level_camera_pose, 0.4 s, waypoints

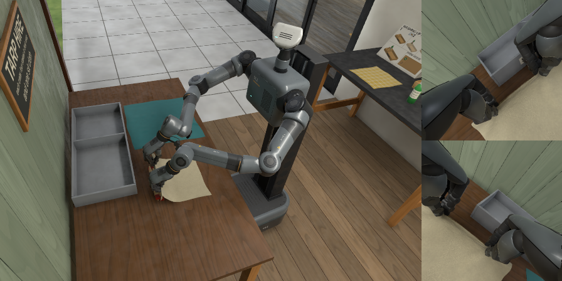R -203 1052 935, 2 100 -5, -93 0 -38, 0, tips 16 39 124, 24 51 125, 6 49 124, -13 48 121. L -159 1053 803, -1 100 7, 97 0 24, 0, tips 16 -39 123, 24 -50 125, 6 -50 124, -13 -48 121. Base. Camera 1129, 5 69 72, 100 -7 0
R449763484502600495407500462000t500500500i500500500m500500500r500500500 L460763451499600507597500524000t500500500i500500500m500500500r500500500 B500500500

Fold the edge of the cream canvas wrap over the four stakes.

R444767482502600495408500461000t507540477i498474486m500490494r500501500 L455767448499600506596499527000t507461478i498525487m500511494 B499500500
